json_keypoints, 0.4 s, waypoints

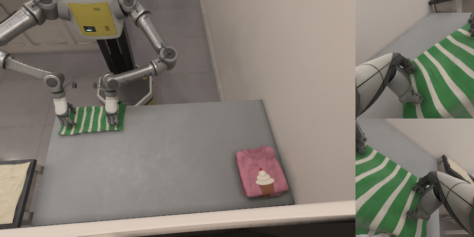R 642 -146 818, 3 5 -100, 100 1 3, 61, tips 12 13 134, 25 90 136, 7 89 136, -11 90 132. L 647 83 817, 2 -5 -100, -100 -1 -2, 72, tips 11 -7 134, 25 -95 135, 7 -95 135, -12 -95 132. Base. Camera 1191 397 1844, -44 6 -89, 7 100 3
{"right": {"points": [639.1, -152.2, 937.5, 601.9, -146.0, 816.7, 682.5, -145.4, 818.8], "thumb": [12.3, 12.7, 134.3], "index": [25.2, 89.7, 135.6], "middle": [6.8, 89.4, 135.7], "ring": [-11.4, 90.3, 131.6]}, "left": {"points": [644.1, 89.1, 936.8, 600.9, 82.3, 816.1, 692.4, 83.1, 818.0], "thumb": [11.5, -7.1, 133.9], "index": [24.9, -95.1, 135.1], "middle": [6.9, -94.7, 135.2], "ring": [-11.6, -95.5, 131.7]}, "base": [0.0, 0.0, 0.000]}

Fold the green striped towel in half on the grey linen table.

{"right": {"points": [631.6, -152.1, 934.6, 592.8, -146.0, 813.6, 676.9, -145.3, 816.0], "thumb": [11.4, 8.8, 134.4], "index": [25.2, 89.9, 135.6], "ring": [-11.4, 90.5, 131.7]}, "left": {"points": [635.8, 89.3, 933.9, 591.8, 82.7, 813.0, 685.5, 83.5, 815.2], "thumb": [10.7, -4.6, 133.8], "index": [24.9, -95.0, 135.1], "ring": [-11.5, -95.7, 131.7]}}
